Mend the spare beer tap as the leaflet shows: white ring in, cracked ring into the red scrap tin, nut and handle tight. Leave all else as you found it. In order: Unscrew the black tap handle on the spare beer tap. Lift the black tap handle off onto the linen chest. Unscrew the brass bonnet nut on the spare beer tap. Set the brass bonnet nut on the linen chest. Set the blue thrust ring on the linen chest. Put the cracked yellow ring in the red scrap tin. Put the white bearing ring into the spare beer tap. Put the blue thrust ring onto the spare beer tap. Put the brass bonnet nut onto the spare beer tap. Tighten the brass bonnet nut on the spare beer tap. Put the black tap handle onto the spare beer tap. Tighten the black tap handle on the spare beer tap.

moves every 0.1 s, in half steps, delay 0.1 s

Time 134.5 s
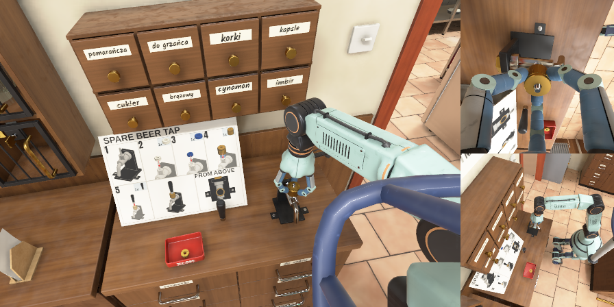C544 R535653367500600500464500407028t500478646i520511646m481511646e574583290

R501500498498608499500
R501500498497608501500
R500500500499608502500
R500500500500608500500
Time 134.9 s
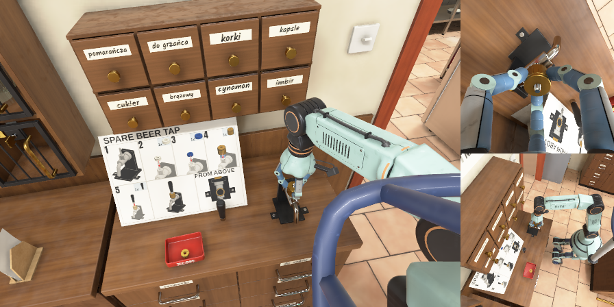C544 R535653367500600500408500461028t500478646i520511646m481510646e574583290

R501500498500608500500
R500500500500608500500
R500500500500608500500
R498500499500610500500
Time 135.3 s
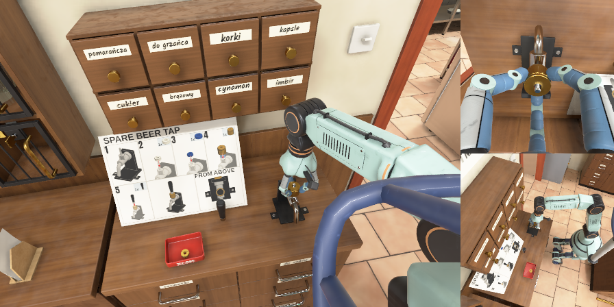C544 R535653367500600500409500541028t500478646i520511646m481510646e574583290

R498500499499608502500
R498500499499608502500
R498500499500608500500
R498500499500608500500
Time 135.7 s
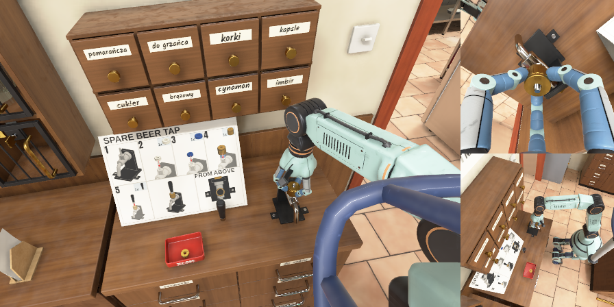C544 R535653367500600500467500594028t500478646i520511646m481510646e574583290

R500500500499610502500
R500500500499608502500
R498500499500608500500
R498500499500608500500
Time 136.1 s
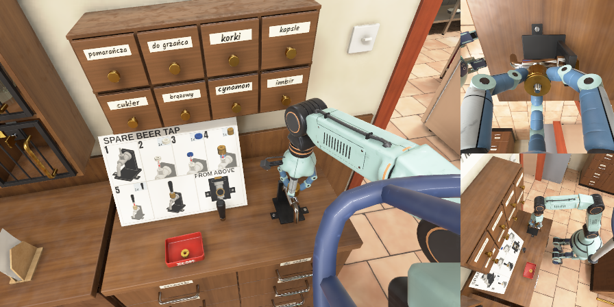C544 R535653367500600500546500589028t500478646i520511646m481510646e574583290

R500500500500608500500
R499500502500608500500
R499500502500608500500
R500500500500608500500
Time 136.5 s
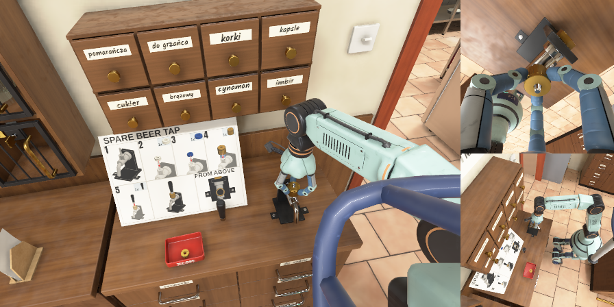C544 R535653367500600500596500528028t500478646i520511646m481511646e574583290

R500500500500608500500
R500500500500610500500i482490491m515488492
R500500500500610500500
R500500500498602499500
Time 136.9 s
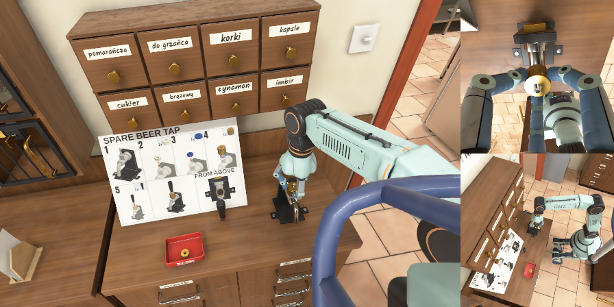C544 R535653367500600500586500450028t500478646i520511646m481510646e574582290

R500500500498564499500
R500500500500522500500
hold
hold
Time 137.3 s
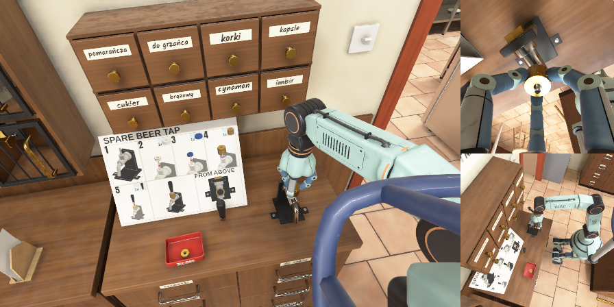C544 R535653367500600500561500421028t500478646i520511646m481510646e574583290

R500502500t500508497i491495496m508494496
R500502500500496500500t500501500i499500500m501500500
R500500500500490500500t500498500i502501500m498501500
R500502500500478500500t500496500i504502500m497502500
R500502500500442500500m497502500
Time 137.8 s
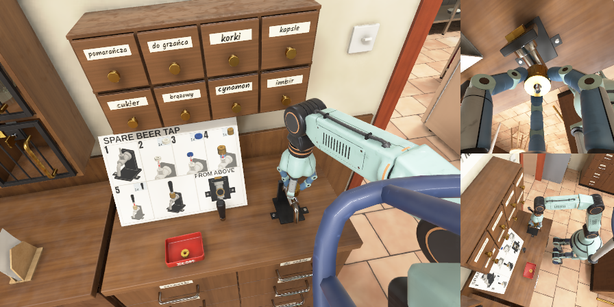C544 R535653367500600500564500423031t500477647i521512646m479511646e574583290

R500500500500408500500t500497500
R500500500500392500500i501500500m498501500
R500500500500390500500t500498500m499501500
R500500500500390500500i501501501m499501500
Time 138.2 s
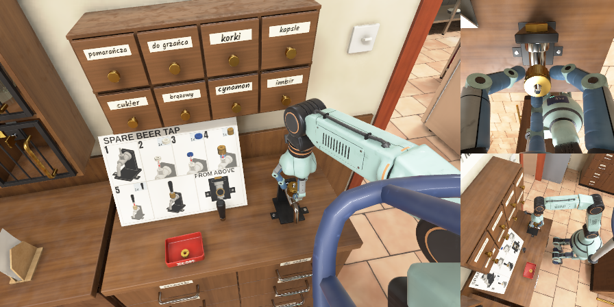C544 R535653367500600500596500472038t500473647i524513646m476513646e574583290

R500500500500388500500m499501500
R500500500500388500500
R500500500500390500500
R500498500500388500500
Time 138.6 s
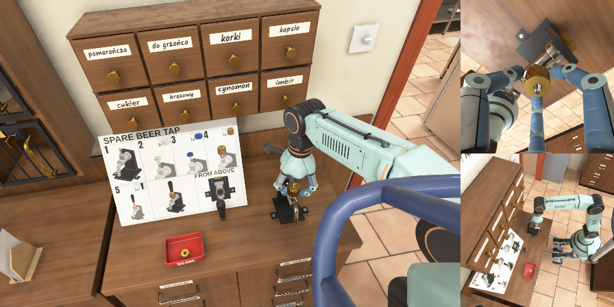C544 R535653367500600500585500552041t500472647i525514647m475514646e574583290

R500498500500390500500
R500500500500390500500
R500500500500388500500
R500500500500388500500
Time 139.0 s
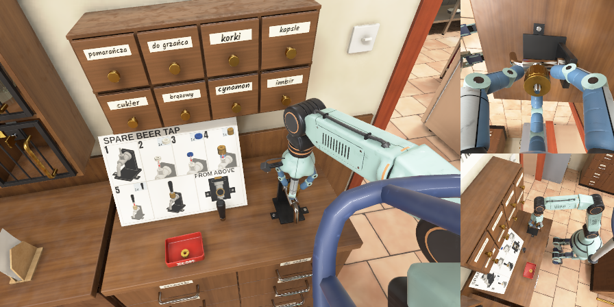C544 R535653367501600500519500598041t500472647i525514647m475514646e574583290

R500500500500390500500
R500500500500390500500
R500500500500388500500
R500500500500390500500
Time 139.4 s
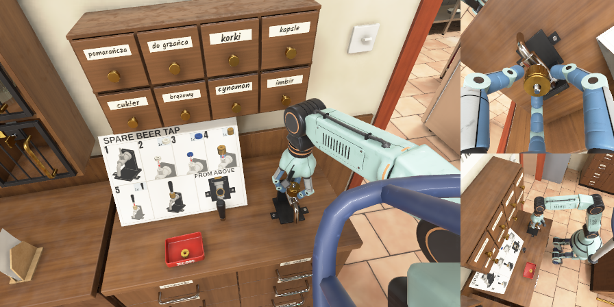C544 R535653367500600500440500580041t500472647i525514647m475514646e574583290

R500500500500390500500
R500500500500388500500
R500500500500390500500
R500500500500390500500
